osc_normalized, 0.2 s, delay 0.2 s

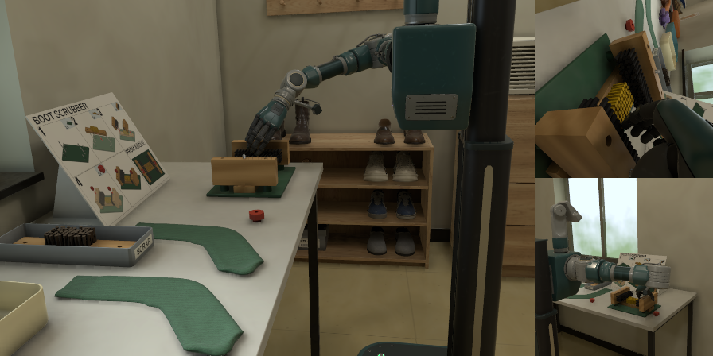R 486 -217 845, 53 4 -85, -5 100 2, 79, tips 16 1 125, 21 96 126, 4 94 125, -12 92 122, -27 89 109. Base. Camera 122 1235 1176, 22 -94 -27, -97 -22 -5

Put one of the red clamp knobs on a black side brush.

[-0.031, -0.071, 0.161, 0.039, 0.124, -0.357, -0.21, 0.003, 0.059, 0.000, 0.001, -0.071, 0.000, 0.000, -0.072, 0.000, 0.000, -0.057, 0.000, 0.002, -0.020, 0.000, 0.000, 0.000, 0.000]
